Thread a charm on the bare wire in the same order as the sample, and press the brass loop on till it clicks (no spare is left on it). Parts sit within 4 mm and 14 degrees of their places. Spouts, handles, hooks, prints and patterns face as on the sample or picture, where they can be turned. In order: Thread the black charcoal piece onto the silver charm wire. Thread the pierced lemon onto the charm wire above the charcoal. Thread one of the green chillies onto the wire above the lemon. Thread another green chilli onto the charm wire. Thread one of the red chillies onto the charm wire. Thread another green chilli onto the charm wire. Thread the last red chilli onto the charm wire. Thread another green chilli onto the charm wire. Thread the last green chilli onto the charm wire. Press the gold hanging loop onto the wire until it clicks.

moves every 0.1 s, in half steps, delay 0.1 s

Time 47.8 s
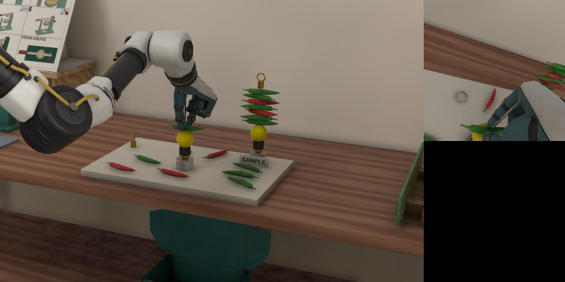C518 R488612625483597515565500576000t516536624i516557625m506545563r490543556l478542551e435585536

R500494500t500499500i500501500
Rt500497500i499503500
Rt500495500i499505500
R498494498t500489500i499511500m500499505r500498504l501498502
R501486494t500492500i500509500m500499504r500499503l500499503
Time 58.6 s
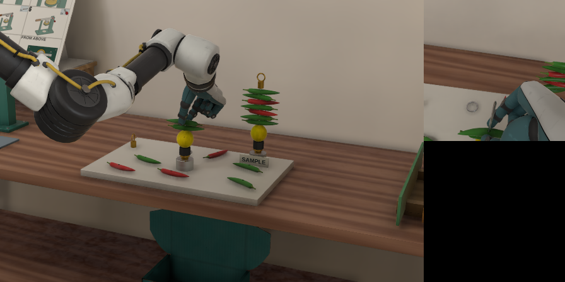C518 R489609625462588528559500581007t516530624i516558626m507545563r490543556l478542551e443578530

R498492498t500496500i499508500m500499504r500499503l500499503
R502484496t500501500m500499507r500497504l501498504
R513472489500506500500m500500506r500498504l501499503
R527460479500514500500m500500505l501499504
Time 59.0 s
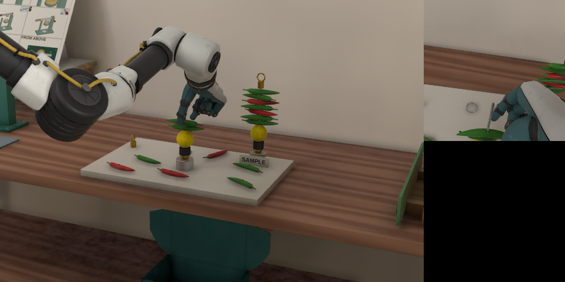C518 R490608625462588528559500581017t516524624i515569626m507543570r490540562l478540556e443577530

R538466468500520498500r500500502l500500502
R544484463500526498500m499500502r500500502l500500502
R536508462500532500500
R522534462500534500500m500500501r500501501
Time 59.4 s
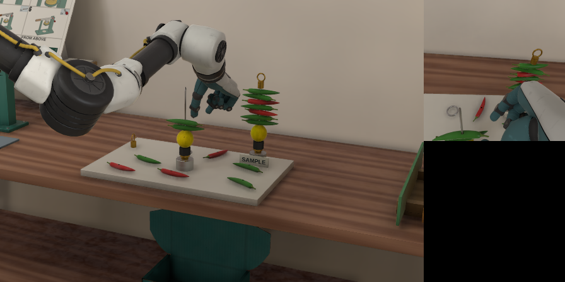C518 R499603619467588534571500570017t515525624i515569626m506543574r490539565l478539559e446572523

R496554463498534500500r500501501
R468564462500532500500
R441564469500532500500
R424560481500530500500
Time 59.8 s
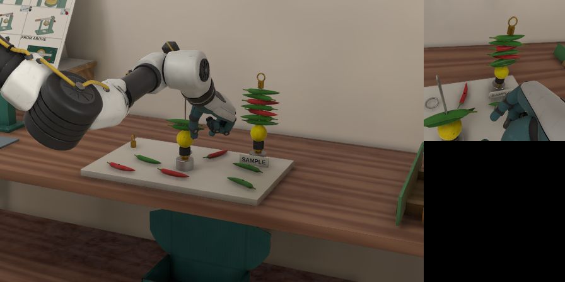C518 R497615611476588540586500551017t515525624i515569626m506543574r490540566l479539560e443575513

R420550499502526500500
R428544512500522500500
R450534517500516500500
R472526513500510500500
